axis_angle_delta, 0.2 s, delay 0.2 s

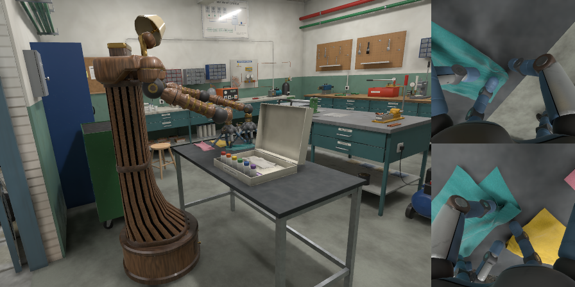R 621 212 22, 0 0 -100, -15 99 0, 41, tips 0 -31 179, 146 0 157, 0 30 179, -145 0 159. L 807 261 23, 1 0 -100, -9 100 0, 33, tips 0 26 179, 146 0 158, 0 -26 179, -144 0 160. Base. Camera 203 -1811 590, 14 96 -26, 99 -16 -5

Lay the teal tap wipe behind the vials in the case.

right position: 0.0 0.0 -0.2; gripper: 4.1; thumb: 0.0 0.0 -0.1; index: 0.0 0.0 0.0; middle: 0.0 0.1 0.0; ring: -0.1 0.0 0.0
left position: 0.0 0.0 -0.2; gripper: 3.3; thumb: 0.0 0.0 0.0; index: 0.0 0.0 0.0; middle: 0.0 0.0 0.0; ring: -0.3 0.0 -0.3
base: 0.0 0.0 0.0
